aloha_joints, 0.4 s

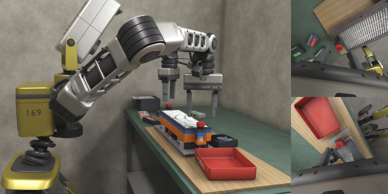R joints 139 42 -125 96 -56 88 154, 437 -227 1013, 1 0 -100, -93 36 0, 60. L joints 110 27 -85 92 109 -103 -153, 431 88 1013, 0 0 -100, -65 -76 0, 60. Torso joints 301. Base. Camera 89 -1013 1195, 21 96 -16, 98 -21 1
[1.920, 0.469, -1.485, 1.598, 1.898, -1.801, -2.674, 0.54, 2.418, 0.735, -2.189, 1.680, -0.983, 1.530, 2.680, 0.55, 0.301, 0.000, 0.000, 0.000]

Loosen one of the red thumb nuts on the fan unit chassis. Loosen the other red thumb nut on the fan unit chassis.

[1.909, 0.476, -1.487, 1.607, 1.890, -1.793, -2.675, 0.38, 2.409, 0.735, -2.190, 1.687, -0.990, 1.519, 2.683, 0.38, 0.301, 0.000, 0.000, 0.000]
